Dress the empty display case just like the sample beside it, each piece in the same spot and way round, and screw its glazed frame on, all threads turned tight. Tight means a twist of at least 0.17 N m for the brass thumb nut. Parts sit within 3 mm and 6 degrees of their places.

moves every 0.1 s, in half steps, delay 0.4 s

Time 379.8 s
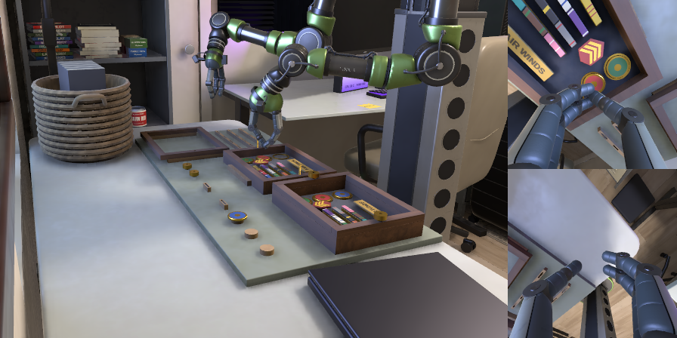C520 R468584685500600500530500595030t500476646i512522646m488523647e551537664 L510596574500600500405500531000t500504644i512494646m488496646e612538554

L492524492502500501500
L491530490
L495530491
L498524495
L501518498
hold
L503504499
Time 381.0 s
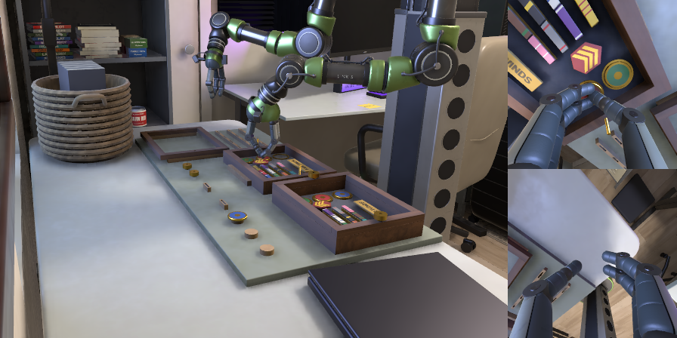C520 R468584685500600500530500595030t500476646i512522646m488523647e551537664 L509602573500600500405500531000t500504644i512495646m488496646e611538554

Lm500507497
hold
L502500501
hold
hold
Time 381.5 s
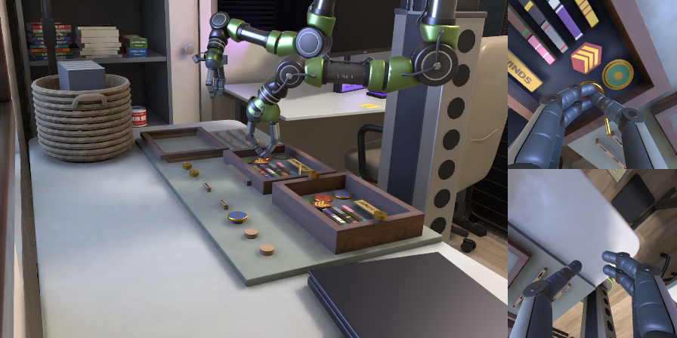C520 R468584685500600500530500595030t500476646i512522646m488523647e551537664 L509602573500600500405500531000t500503644i512495645m488496646e611538554

hold
L504500500
L506500502
L507500503
hold
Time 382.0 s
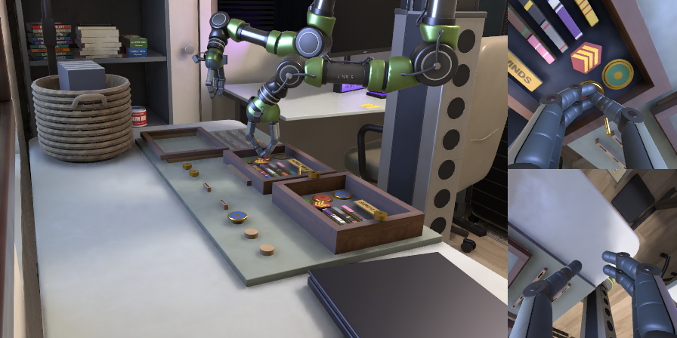C520 R468584685500600500530500595030t500476646i512522646m488523647e551537664 L509602573500600500405500531000t500502644i512495645m488497646e611538554

L507500503
hold
hold
L503502499
hold
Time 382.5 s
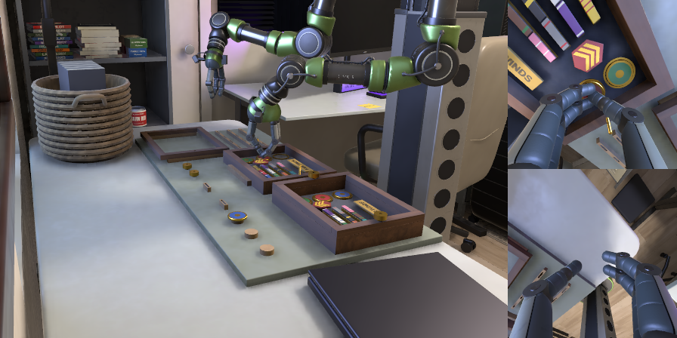C520 R468584685500600500530500595030t500476646i512522646m488523647e551537664 L509603574500600500405500531000t500502644i512495645m488497646e611538554

hold
L503490499
L503480499
L503470499
L503468499
hold
L502488501
hold
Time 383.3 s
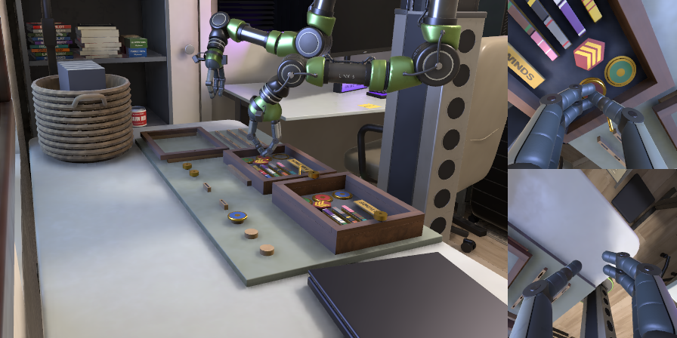C520 R468584685500600500530500595030t500476646i512522646m488523647e551537664 L510602574500600500405500531000t500502644i512495645m488497646e612538554

hold
L501498498t500499500i500499500m500502499
hold
Lt500499500
Lt500499499i500501500m500502499
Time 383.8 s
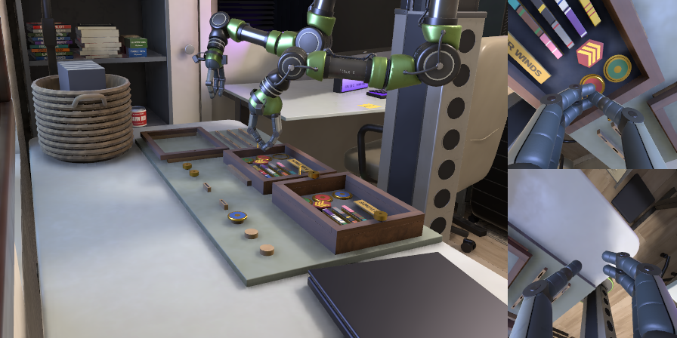C520 R468584685500600500530500595030t500476646i512522646m488523647e551537664 L510598574500600500405500531000t500502644i512495645m488497646e612538554

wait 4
Lt500499500
hold
hold
L502502494499504497500t500502500i500498500m500499500
L504504491496506494500t500513501i500489501m500488501
L503508488497508492500t500523501i500479501m500478501
L502510490497508492500t500525500i500480500m500475500
L501512492t500519500i500483500m500481500
L502514494
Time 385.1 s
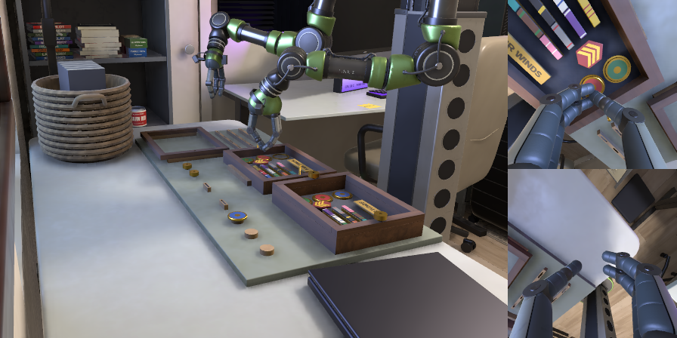C520 R468584685500600500530500595030t500476646i512522646m488523647e551537664 L510598573501600500405501533000t500507645i512492646m488494646e611538554

Lt500504500m500496500
hold
hold
L502500501
hold
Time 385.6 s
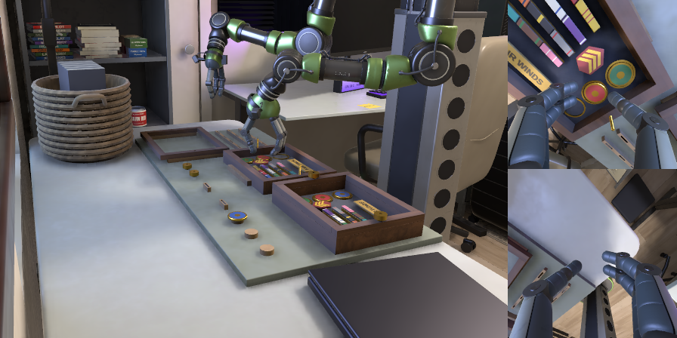C520 R468584685500600500530500595030t500476646i512522646m488523647e551537664 L510600572505600498407505536046t500533645i512470647m488469647e609539554

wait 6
L503500499
L503504499
L503508499
L503510499
L503510499
L503508499
L505506498
